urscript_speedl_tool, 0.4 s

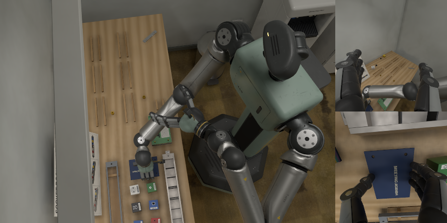R -117 1736 312, 0 100 0, 14 0 -99, 80, tips 0 -48 145, 23 50 147, 0 50 147, -23 50 147. L -2 1135 434, -71 24 67, 68 -4 73, 126, tips 0 76 145, 23 -74 147, 0 -74 147, -23 -74 147. Base. Camera 1758, -1 94 33, 100 1 0

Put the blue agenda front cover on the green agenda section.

speedl(in_tool([0.000, 0.001, -0.080, 0.00, 0.00, 0.00]), a=5) # right
rq_move(123) # right
set_thumb([0.000, 0.011, 0.000]) # right
set_index([0.000, -0.005, 0.000]) # right
set_middle([0.000, -0.005, 0.000]) # right
set_ring([0.000, -0.005, 0.000]) # right
speedl(in_tool([0.000, 0.000, 0.000, 0.00, 0.00, 0.00]), a=5) # left
rq_move(0) # left
set_thumb([0.000, 0.000, 0.000]) # left
set_index([0.000, 0.000, 0.000]) # left
set_middle([0.000, 0.000, 0.000]) # left
set_ring([0.000, 0.000, 0.000]) # left
set_base([0.000, 0.000, 0.000])
